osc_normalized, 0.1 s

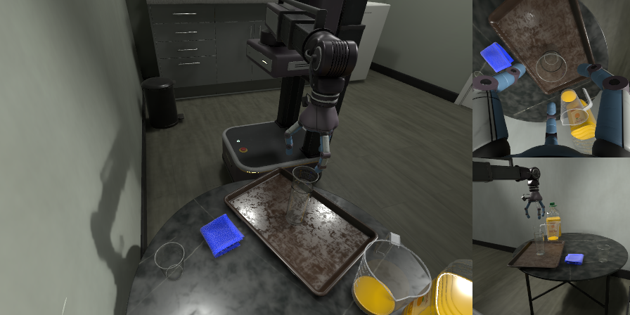R 241 679 667, 0 0 -100, -79 62 0, 92, tips 0 -54 147, 47 27 147, -47 27 147. Camera 589 1114 1042, -24 -76 -60, -96 30 1

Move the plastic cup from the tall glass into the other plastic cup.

[0.000, 0.000, -0.062, 0.000, 0.000, 0.000, -0.31, 0.000, 0.000, 0.000, 0.000, 0.000, 0.000, 0.000, 0.000, 0.000]
